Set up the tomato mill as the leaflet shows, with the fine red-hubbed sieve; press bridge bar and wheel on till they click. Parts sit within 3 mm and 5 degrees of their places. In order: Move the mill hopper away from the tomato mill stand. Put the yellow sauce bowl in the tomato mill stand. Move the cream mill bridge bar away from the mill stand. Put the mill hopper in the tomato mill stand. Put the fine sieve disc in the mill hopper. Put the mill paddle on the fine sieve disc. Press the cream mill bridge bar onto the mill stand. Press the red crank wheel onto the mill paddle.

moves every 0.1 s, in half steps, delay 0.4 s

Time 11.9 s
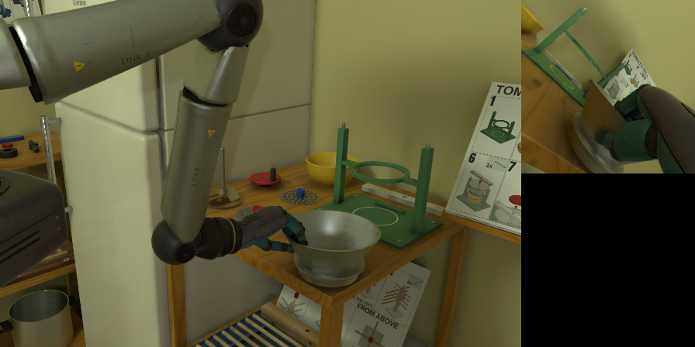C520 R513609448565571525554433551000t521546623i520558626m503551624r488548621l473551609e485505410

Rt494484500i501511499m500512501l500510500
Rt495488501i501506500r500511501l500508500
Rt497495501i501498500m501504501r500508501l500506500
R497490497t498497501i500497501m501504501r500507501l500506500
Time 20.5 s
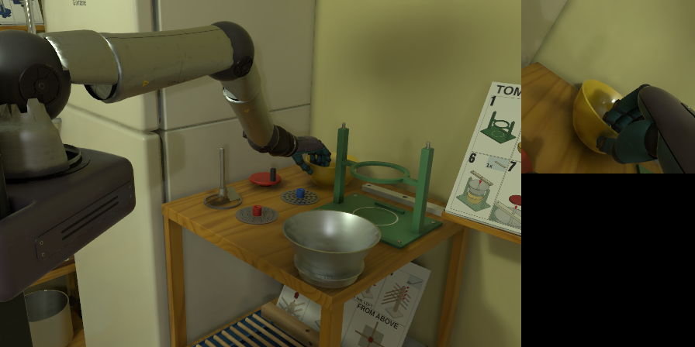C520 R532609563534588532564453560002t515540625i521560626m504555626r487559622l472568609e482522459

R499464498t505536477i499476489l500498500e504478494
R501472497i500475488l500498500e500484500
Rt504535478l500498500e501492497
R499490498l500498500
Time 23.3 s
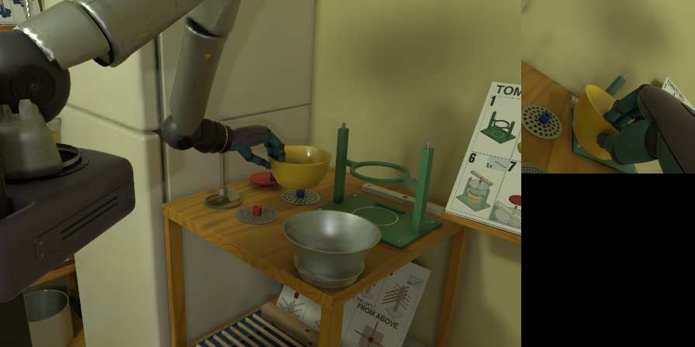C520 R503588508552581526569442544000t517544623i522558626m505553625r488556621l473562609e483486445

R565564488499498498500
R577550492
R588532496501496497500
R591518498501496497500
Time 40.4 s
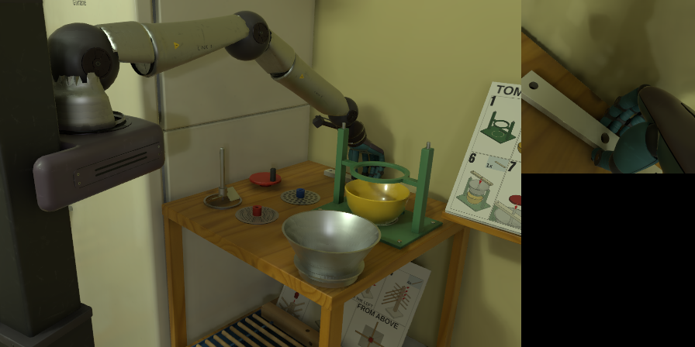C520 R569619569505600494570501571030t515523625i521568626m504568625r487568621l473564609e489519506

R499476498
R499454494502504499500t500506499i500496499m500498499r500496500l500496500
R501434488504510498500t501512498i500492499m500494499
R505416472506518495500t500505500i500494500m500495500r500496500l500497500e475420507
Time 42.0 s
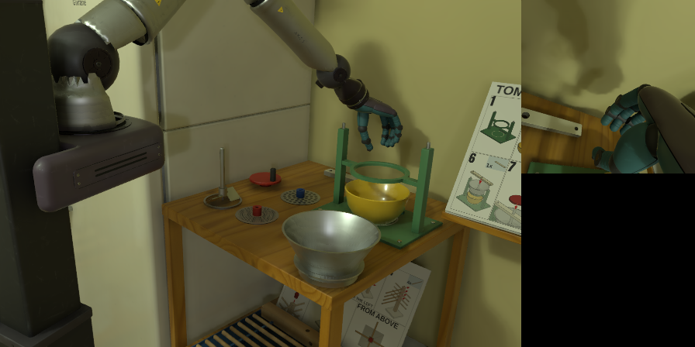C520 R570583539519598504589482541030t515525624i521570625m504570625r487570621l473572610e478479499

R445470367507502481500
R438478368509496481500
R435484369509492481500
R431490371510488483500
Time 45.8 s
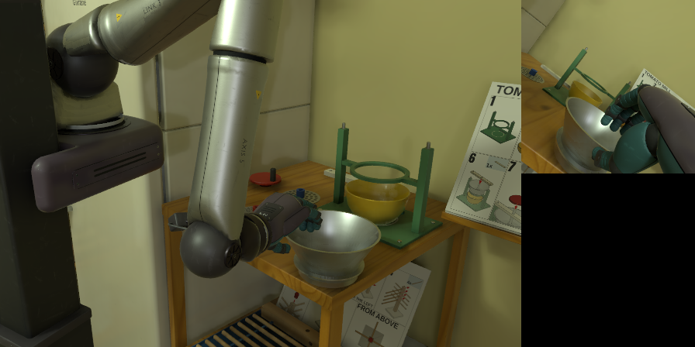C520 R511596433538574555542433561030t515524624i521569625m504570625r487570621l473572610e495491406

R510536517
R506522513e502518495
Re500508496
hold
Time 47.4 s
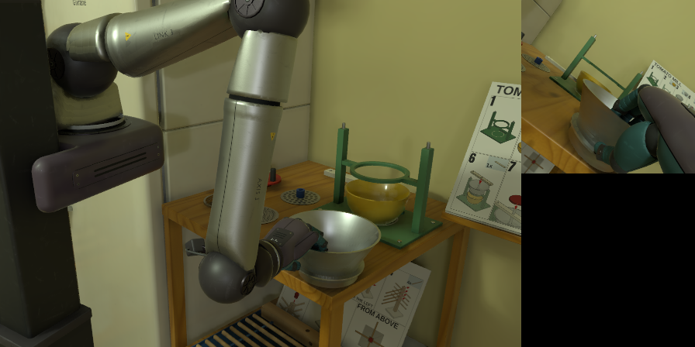C520 R516609440538574555542433561012t515532624i521560626m504557625r487560621l473558610e500504406

R498500501500502500500t500504500i500501500m500499499r500496500
Rt500504500r500497500
R498496501t500504500
R498484501t501507498i500496499m501497499
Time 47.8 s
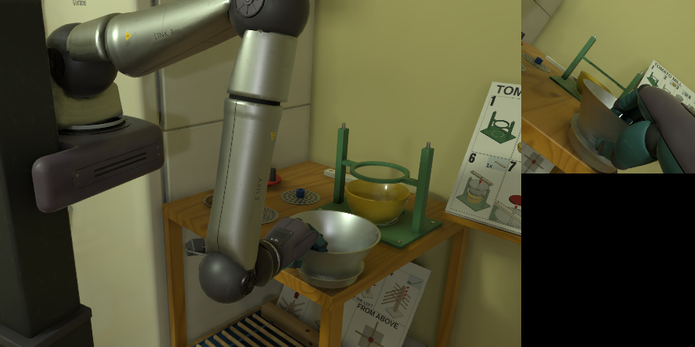C520 R516609440538574555542433561005t515537624i521560625m504552626r487555621l472556609e500504406

R498468501t503523490i499487496m501492497r501496498l500498500
R498456501t505537478i499480492m501488494r501494497
R498456501t505539475i499479491m501487493r501494497l501497499
R498466501i499478490m501486493l501497499
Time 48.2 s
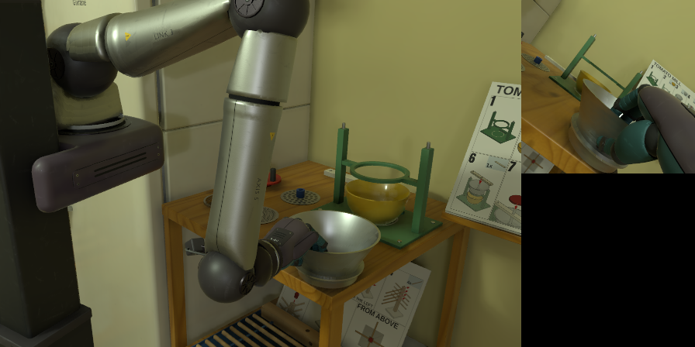C520 R516609440539574555542433561002t515540625i521561625m504553625r487552622l472557609e500504406

Ri499477489m502487493
hold
Rt501537477
hold
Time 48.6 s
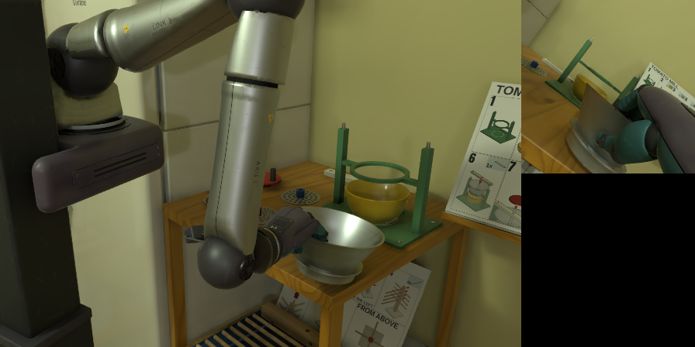C520 R516603440538575554543433561000t518544623i521559625m503550625r488549621l473554609e499499407

Rt500535478i500477489r500499500
R498496501501500497500
R502488510
R508476523502500495500t498535477m501488492r501496499
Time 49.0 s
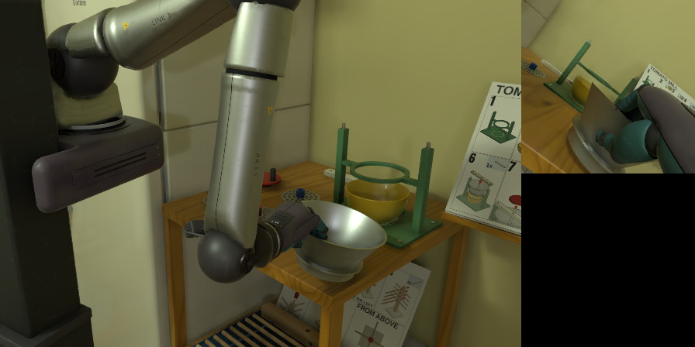C520 R516601440538575554543433561000t519545622i519558625m504549625r488547620l473553608e498496408

R517460543503500492500
R523444562504500489500t496535478r501496498
R532430580503502488500r500498499l501499500
R539420592504502485500l499500500
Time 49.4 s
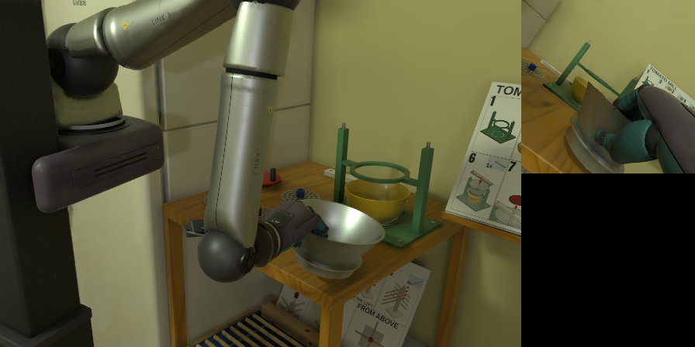C520 R516601440539574555543433561000t521545623i523558625m504549625r487548621l474553608e498496408

R544416599505502482500
R546416602507502481500t495535478r501498499
R549420605506502480500l501499500
R553430608506502480500
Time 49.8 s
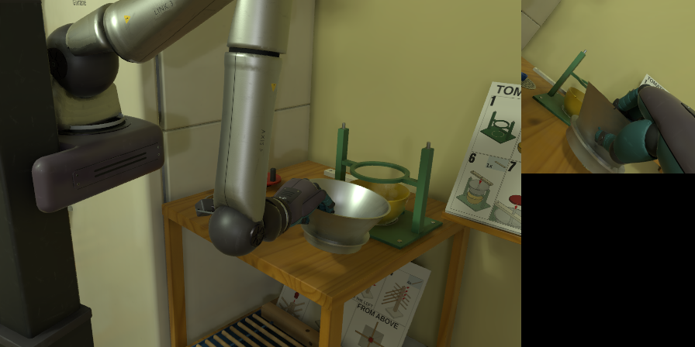C520 R521592450543572555540430560000t521544623i523558625m504549625r488548621l474553609e498490412

R558448614506502480500t494535478r501496498l502499500
R559466618507502481500e513498549
R563486621505502482500e524518548
R563498621504502485500t493535478l501499499e528528549
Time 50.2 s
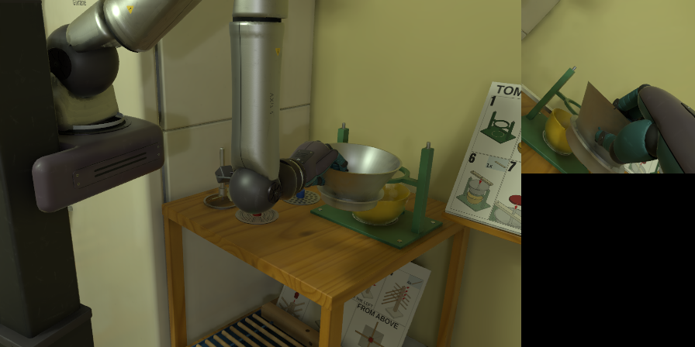C520 R529580466549566557533425558000t520544623i523558625m504549625r488548621l473553609e496480421

R558506614504502489500
R552508602
R540508579t492535478m501488493l501500500
R527508556
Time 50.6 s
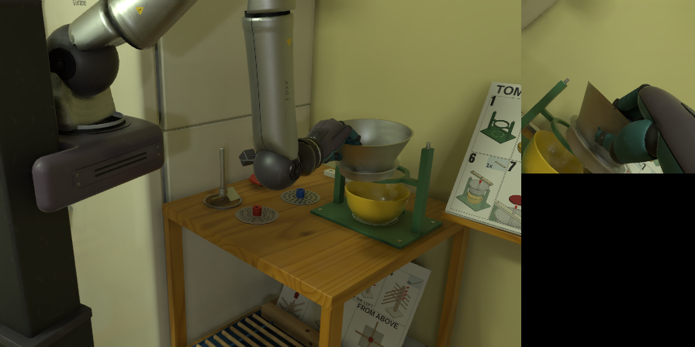C520 R539574484556559558527421555000t520544623i523558625m504549625r488548621l475553609e497478430

R515506533
hold
R500498504
hold
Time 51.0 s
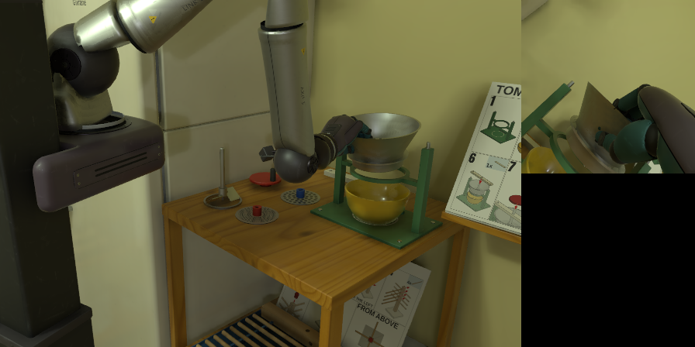C520 R548576500558557558525420554000t520544623i523558625m504549625r488548621l475553608e501482438

hold
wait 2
R497496497
hold
hold
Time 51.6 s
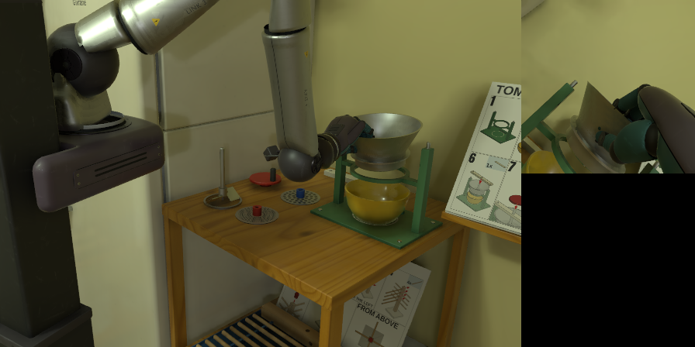C520 R549576503558557558525420554000t520544623i523558625m503549625r488548621l476553608e502484440

R499502492504498500500
R501510488508498503500t492535478m502487492
R502516486510498502500
R499516487507498501500
R495512489
R491506489500500500500
R493502494494500505500
R498502501486500508500
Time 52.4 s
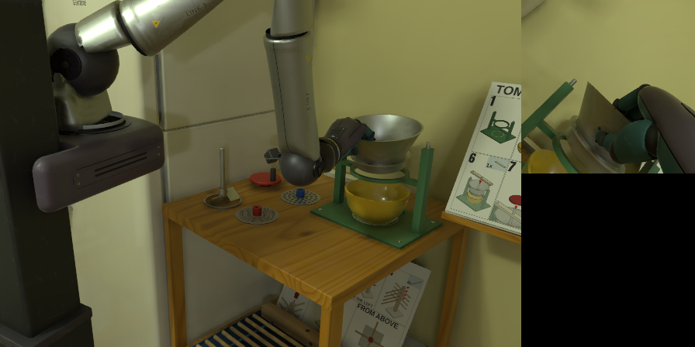C520 R550578502557556560525418552000t520544623i523558625m504549625r488548621l476553608e503486439

R501506506483500512500
R501512508483500512500
R501516508486500508500m501488492l497501500
R501516506490500507500
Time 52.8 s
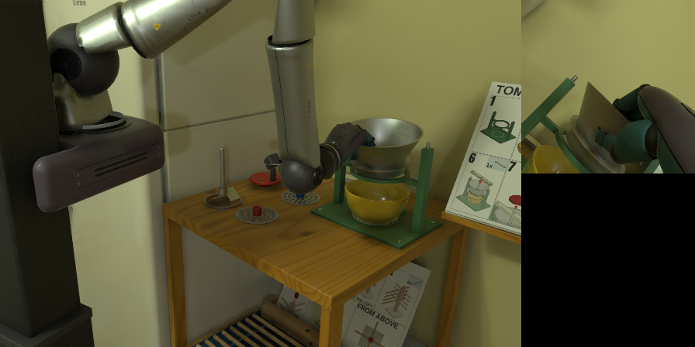C520 R549580501556556561526418552000t520544623i523558625m504549625r488548621l476553608e504488438

R499512503493500503500
Rm502486491r501495498
hold
hold
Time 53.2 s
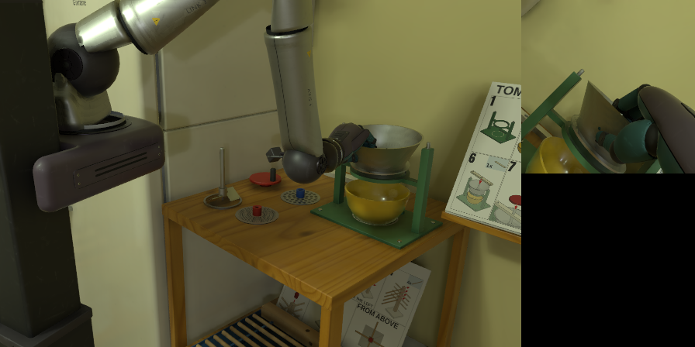C520 R550582502552565556531425558000t519544623i523558625m504549625r488548621l475553608e502484441

Ri497477488m500488493l500499500
hold
R496498500500500500500t497527486i498482492m499491495r500497498
Rt496510496i500494498m498496498r500499500l500501500
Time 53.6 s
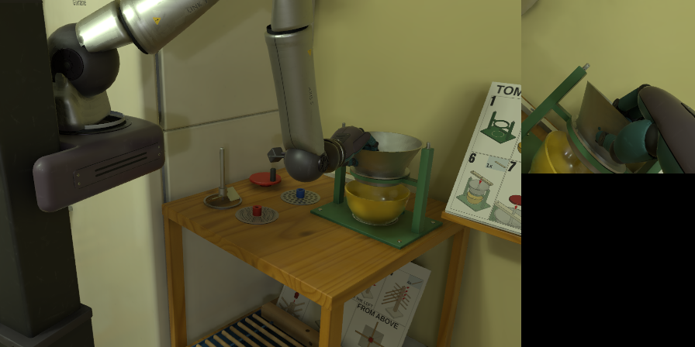C520 R550584502551567554532427561000t519544623i523558625m505550625r489548621l473554609e502484442

Rt500499500i501501500m500501500r500502500l500502500
Rt499497500i501503500m500503500r500504500l500504500
R497498499t499495500i501505500m501505500r500505500l500506500
Rt496487500i500510500m500510498r500512500l498511501
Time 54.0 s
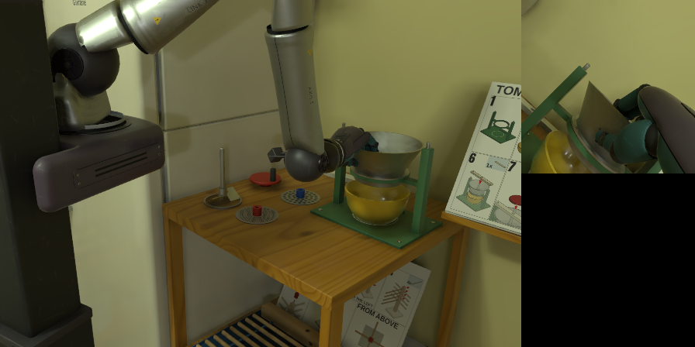C520 R550584502551568553532428561000t520544623i522558625m506550625r489548621l473553609e502484442

Rt496487501i499511500m499513500r500510500l500509501
Rt497492501i499504500m499509500r499510500l500506500
R497496497t498495501i499499501m499506501r499508500l501505500
R493488494i499496500
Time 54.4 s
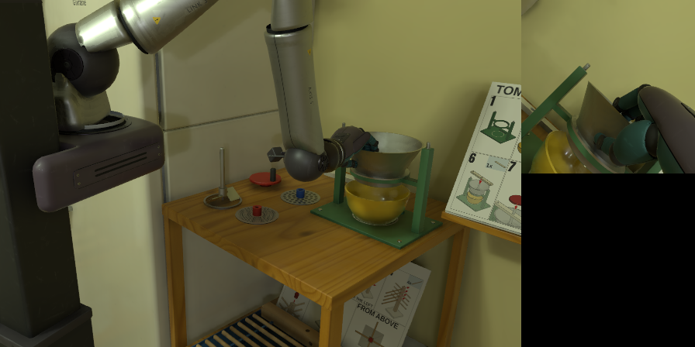C520 R550584502551568553532428561002t520540623i523562625m505553625r489552621l473558609e502484442

R490474487l500502500
R484454479
R478438470
R474428466
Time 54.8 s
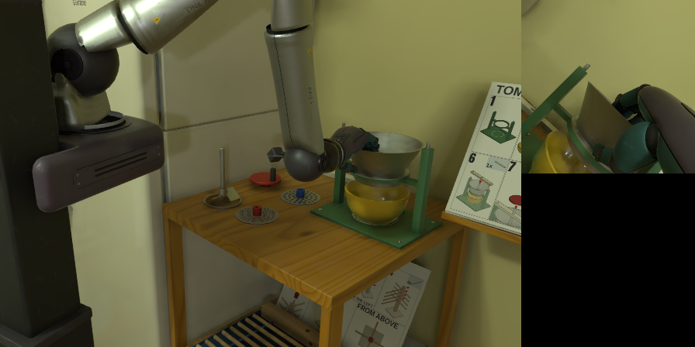C520 R550584502551568553532428561025t516528624i522570625m505566625r488565621l473568609e502484442

R473428464
R477438469
R481452478
R489470485
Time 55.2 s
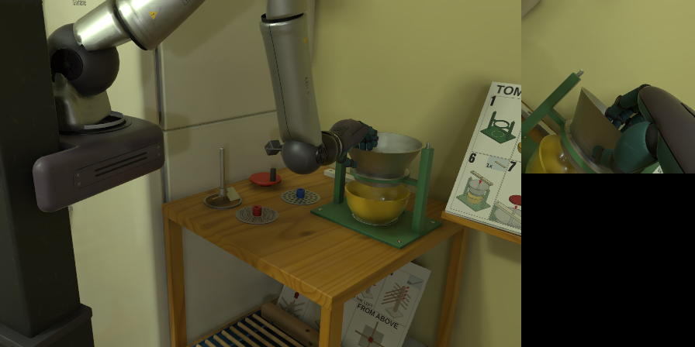C520 R549578500551568553532428561026t515526625i521567625m504567625r488568621l473570609e499478441

hold
hold
hold
hold
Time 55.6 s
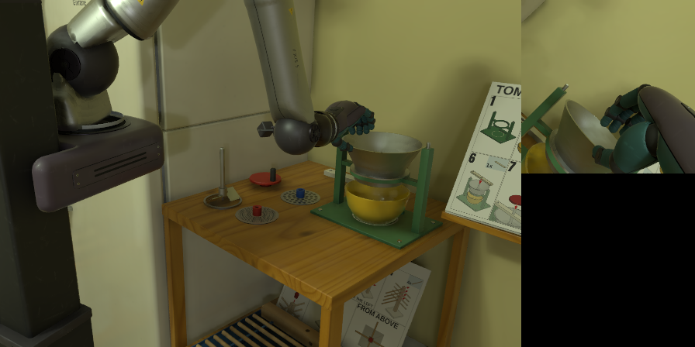C520 R545568495551568553532428561026t515526625i521567625m504567625r488568621l473570609e492469439

Rt500499500i500502501m500501500
Rt499491501i501511502m500507501r500495498l500499500
Rt499477501i501521502m500519502r501480485l503487495
Rt500468499i502531499m501530501r502474467l506473480
Rt501472497i502526497m502530499r502481453l506473463
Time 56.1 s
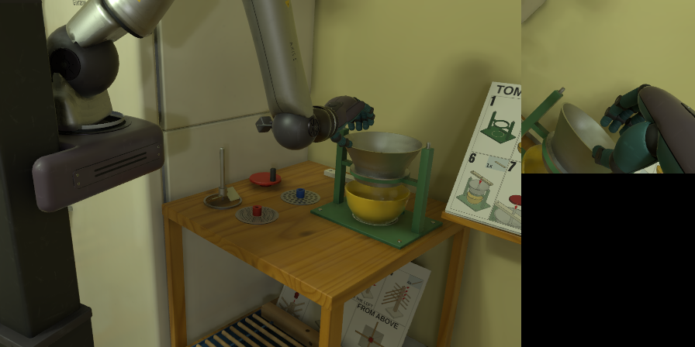C520 R545567494551568553532428561026t515526625i521567625m504567625r488568621l473570609e490467439

Rr501493467l502485460
Rm501509498l501496476
hold
Rt500499500r500500498l501500498
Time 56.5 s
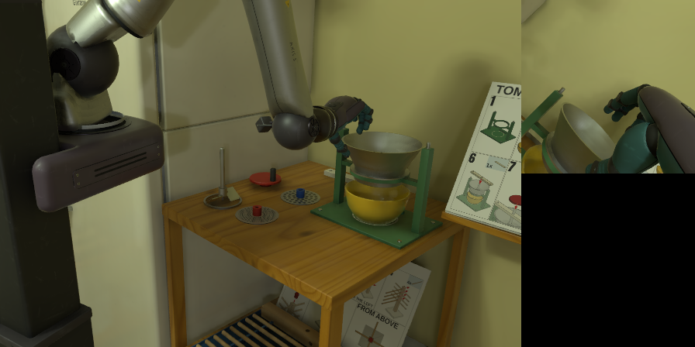C520 R545567494551568553532428561080t515499625i523597627m505593627r489542594l477547595e490467439

R496500500t500505501i500496501m500496500r500501496l500501497
R486502504497502503500t500517501i500486501m500488500e495494498
R474508510492502510500i500487500m500488500l500501498
R454518520484504518500t499513500i500490499m500488500
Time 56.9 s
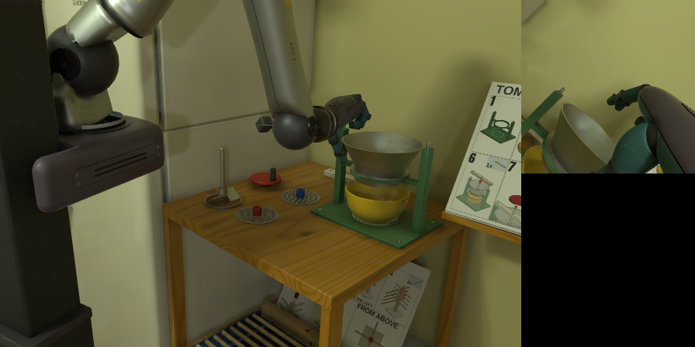C520 R545567494551568553532428561096t515488623i524605624m506606625r490539570l479538563e490467439

R435530531478506525500t499514500i500489500m500488500
R420544540475508531500t500515500i500487500m500488500
R410554545472510535500t500512500i500487500m500488500
R409560545468510536500t500503500i500494500m500488500
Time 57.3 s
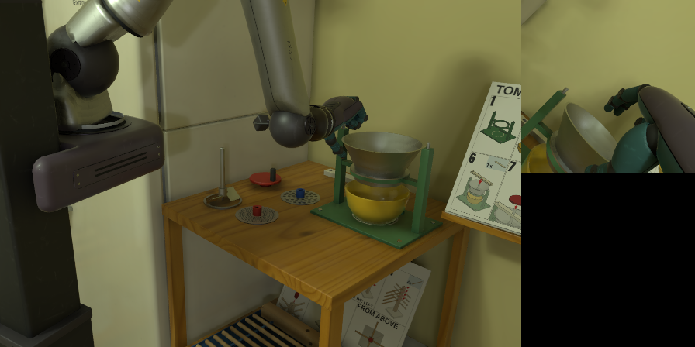C520 R543567495549570552535430562074t516504624i523591625m506595625r490540566l479539560e490466439

R406564544468512536500t500501500i500495500m500495500
R408568544468512536500t500502500m500496500
R407572542468514536500t501507499i500496500m500497499r500500499l500500499
R404576541468514536500t500501500i500499500m500498500r501500500l501500500
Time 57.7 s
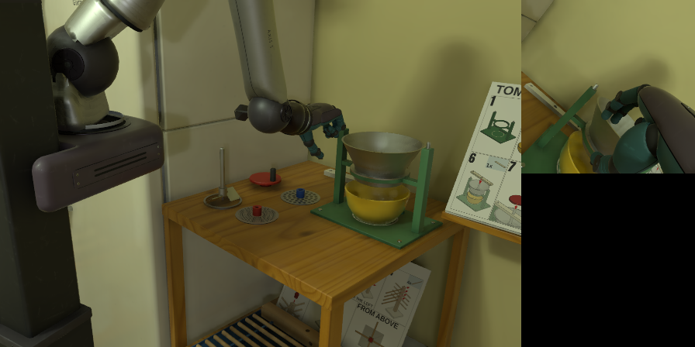C520 R530575501538584539548446569043t515520624i523576625m506579625r490540566l479539560e486462445

R403578539467514534500t501508498i500495499m500495499r500500499l500500499
R406576535471514533500t500498500i500501500m500500501r500500501l500500501
R414572532474514529500t500497501
R432558524479512522500
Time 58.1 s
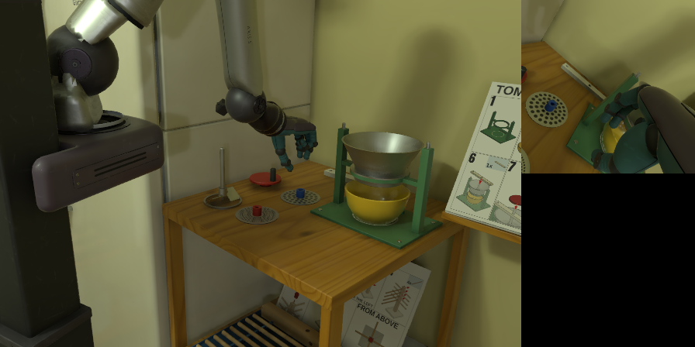C520 R516587507523595522562469572034t515523624i523572625m506573625r490540566l479539559e483460457

R448546517486508517500m500501500
R469528509492506510500r500500499
hold
hold
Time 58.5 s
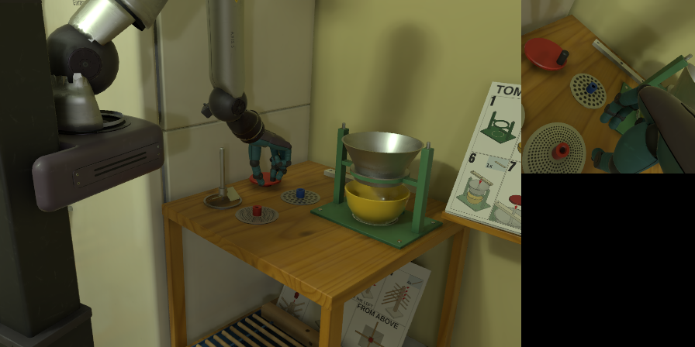C520 R501599512506600506571492570035t515522624i523572625m506572626r490540567l479539560e480462472

R499500498498500501500
R499500498
hold
hold
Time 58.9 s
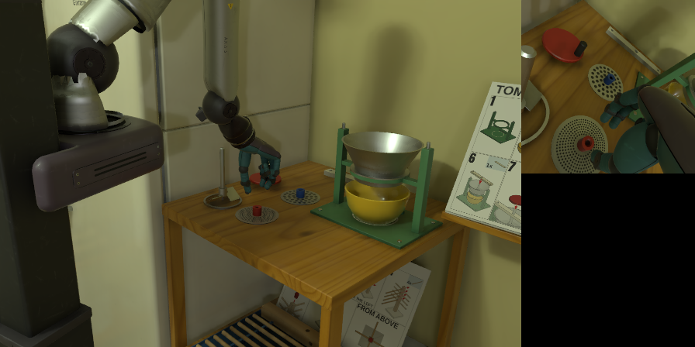C520 R496604514500600501573500568037t515521625i523573625m506573626r490540566l479539560e479465480

R499508498
R498518496
R500536496
R500550496
R501556497
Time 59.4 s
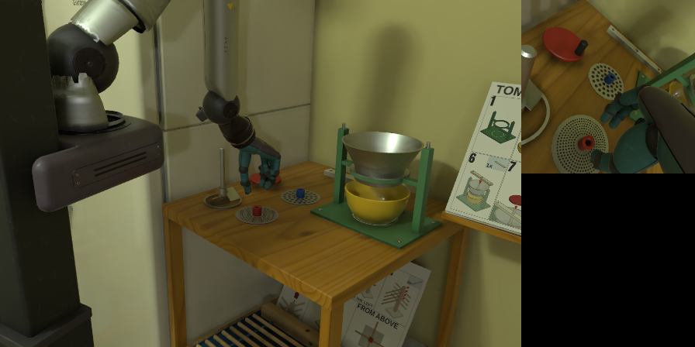C520 R496604514500600500573500568037t515521625i523573625m506573626r490540566l479539560e479465481

R499552498
R499544498
R499534498
R499522498
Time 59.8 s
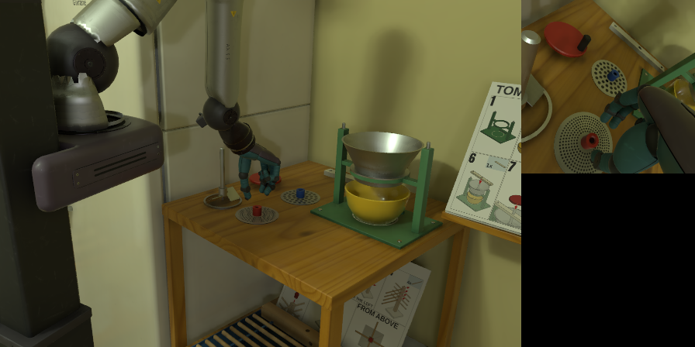C520 R496608514500600500573500568037t515521625i523573625m506573626r490540566l479539560e482469483

hold
hold
Rt500505500i500497500m500496500
Rt500506500i500496500m500495500
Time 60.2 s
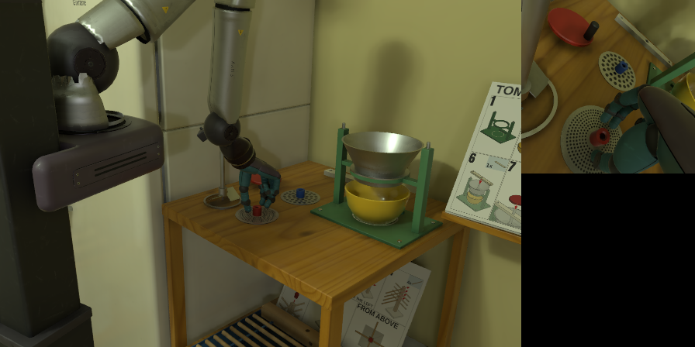C520 R496616514500600500573500568037t515521625i523573625m506573626r490540566l479539560e487477486

Rt500506500i500496500m500495500
Rt500505500i500496500m500494500
Rt500505500i500496500m500494500
Rt500505500i500496500m500494500
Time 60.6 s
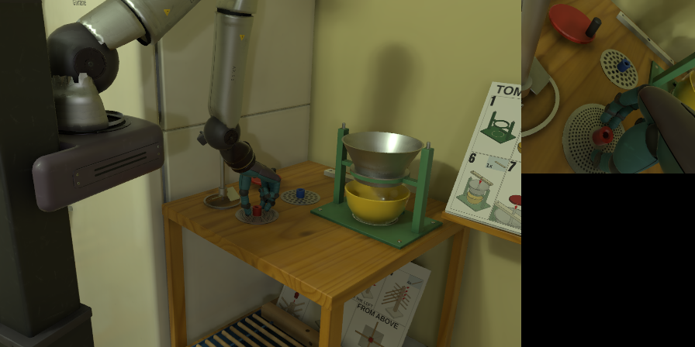C520 R496618514500600500573500568035t515522625i523572625m506572626r490540566l479539560e488479487

Rt500505500i500496500m500494500
Rt500500499i500496500m500499499
Ri500495500
Rt500502499i500499500m500498499
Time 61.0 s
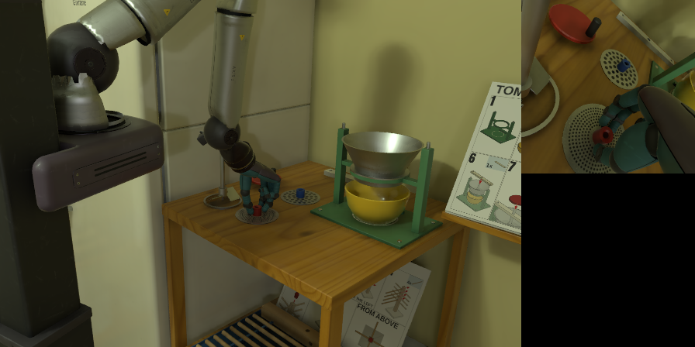C520 R496618514500600500573500568021t515529625i523566625m506564626r490540566l479539560e488479487

Rt500510498i500499499m500495499l500500499
Rt501515497i499497499m500493498r500500497l501500497
Rt501515496i499495498m500493497
R499488498t501513496m500492497r500500497l501500497
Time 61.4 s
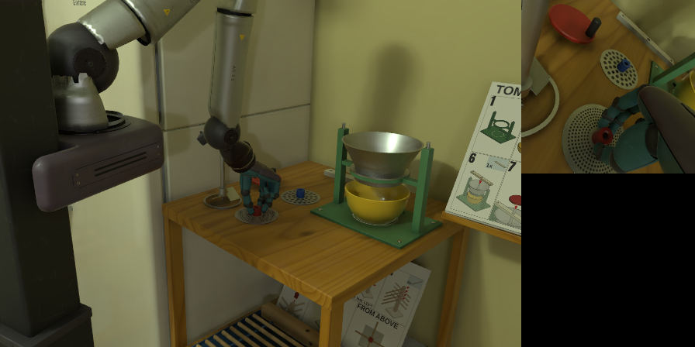C520 R496618514500600500573500568018t515529624i524562626m506562625r490540566l479539560e488479487

R499472498i499494498r500500497l501500497
R497460499r500500497
R497454499r500500497l500500498e479456477
R497464499e483466481
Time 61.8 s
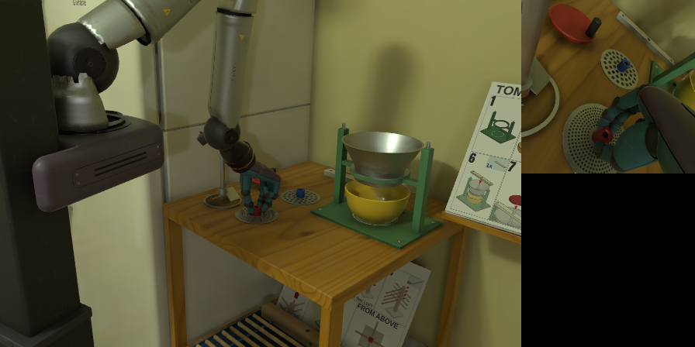C520 R496618514500600500573500568015t516532624i524563625m506561626r490540564l479539558e488479487

R499478498r500501497l500500498
Rl500501498
Rt501515496i499493498m499491496
Rt501517495i499492498m499490496r499501499l500501499
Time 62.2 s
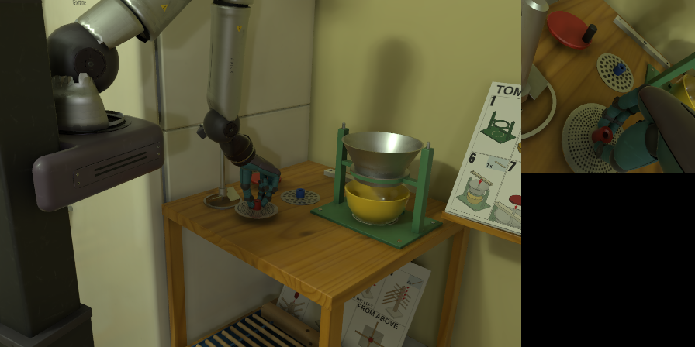C520 R496613514500600500573500568015t516532624i524562625m507561626r490540560l479539555e485474485

Rl500501499
Rr500501499
Rr500501499l500501499
R501498497
